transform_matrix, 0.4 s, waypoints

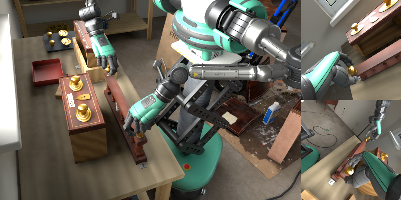R 443 -62 142, 0 0 -100, -2 100 0, 38, tips 15 20 124, 24 73 125, 6 73 125, -10 40 64, -22 40 56. L 506 281 142, 0 1 -100, -99 16 0, 39, tips 15 -20 124, 24 -74 125, 6 -74 125, -10 -40 64, -21 -39 57. Camera 838 775 773, -45 -61 -65, -83 55 6
right matrix: -1.000 -0.015 0.002 0.443 -0.016 1.000 -0.004 -0.062 -0.002 -0.004 -1.000 0.142; gripper: 0.038; thumb: 0.015 0.020 0.124; index: 0.024 0.073 0.125; middle: 0.006 0.073 0.125; ring: -0.010 0.040 0.064; little: -0.022 0.040 0.056
left matrix: -0.160 -0.987 -0.002 0.506 -0.987 0.160 0.009 0.281 -0.008 0.004 -1.000 0.142; gripper: 0.039; thumb: 0.015 -0.020 0.124; index: 0.024 -0.074 0.125; middle: 0.006 -0.074 0.125; ring: -0.010 -0.040 0.064; little: -0.021 -0.039 0.057

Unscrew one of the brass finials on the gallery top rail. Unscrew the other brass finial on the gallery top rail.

right matrix: -0.860 0.511 0.004 0.443 0.511 0.860 0.009 -0.060 0.001 0.009 -1.000 0.143; middle: 0.006 0.074 0.125; ring: -0.010 0.040 0.066; little: -0.021 0.040 0.059
left matrix: -0.649 -0.761 0.006 0.507 -0.761 0.649 0.005 0.283 -0.008 -0.001 -1.000 0.142; index: 0.024 -0.073 0.125; middle: 0.007 -0.074 0.125; ring: -0.010 -0.040 0.066; little: -0.021 -0.039 0.059
